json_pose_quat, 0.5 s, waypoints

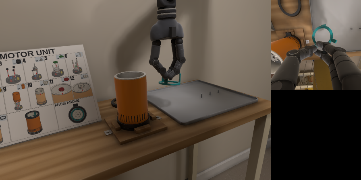R 515 -196 154, 0 0 -100, -49 -87 0, 0, tips 0 -7 176, 15 9 178, -15 5 177. Base. Camera 163 308 307, 68 -66 -32, -71 -70 -7
{"arm": {"position": [0.515, -0.196, 0.154], "rotation": [0.001, -0.967, 0.256, 0.000], "gripper": 0.000, "thumb": [0.000, -0.007, 0.176], "index": [0.015, 0.009, 0.178], "middle": [-0.015, 0.005, 0.177]}, "base": [0.000, 0.000, 0.000]}

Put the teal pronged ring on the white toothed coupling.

{"arm": {"position": [0.521, -0.145, 0.235], "rotation": [-0.016, -0.966, 0.256, -0.010], "thumb": [0.000, -0.001, 0.173], "index": [0.015, 0.003, 0.175], "middle": [-0.015, 0.002, 0.176]}, "base": [0.000, 0.000, 0.001]}
